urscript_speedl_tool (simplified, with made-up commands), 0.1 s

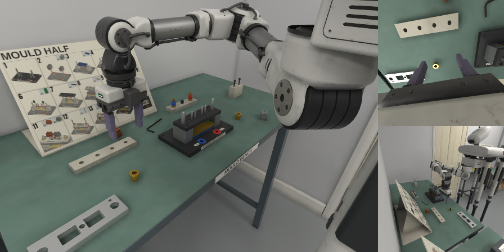R -149 305 499, -1 100 0, 62 0 79, 72. Base. Camera 418, 2 51 86, 100 -4 0

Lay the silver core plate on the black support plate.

speedl(in_tool([-0.025, -0.227, 0.043, 0.01, -0.01, -1.54]), a=5)
rq_move(89)
set_base([0.000, 0.000, 0.00])
